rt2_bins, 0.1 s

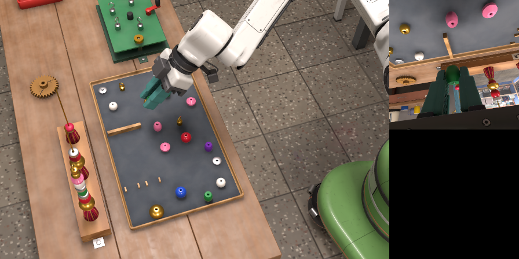R 742 -348 118, 63 -11 -77, 16 99 0, 19. Base. Camera 996 369 1095, -26 -50 -83, -89 46 0

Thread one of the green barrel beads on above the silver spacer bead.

0 141 134 140 128 128 128 211 128 128 128
